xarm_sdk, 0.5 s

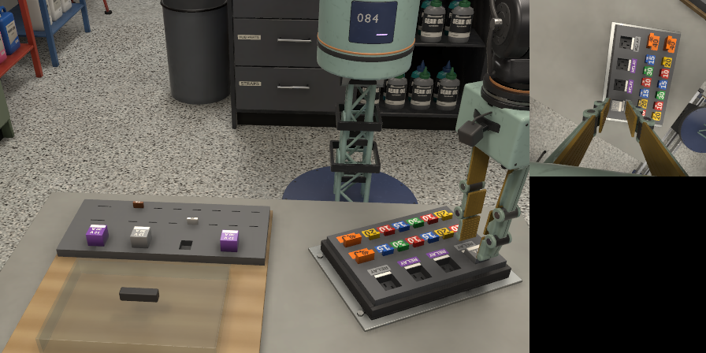R 997 91 82, 0 -1 -100, -91 -42 0, 40. Base. Camera 1729 -199 659, -84 -5 -55, -6 100 0
arm.set_servo_cartesian([997.0, 91.1, 81.7, 179.8, -0.3, -65.4])
arm.set_gripper_position(192)
base.move(0.0, 0.0, 0.0)

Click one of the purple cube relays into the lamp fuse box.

arm.set_servo_cartesian([992.5, -21.4, 112.6, 179.9, 0.1, -70.9])
base.move(0.1, 0.0, 0.0)
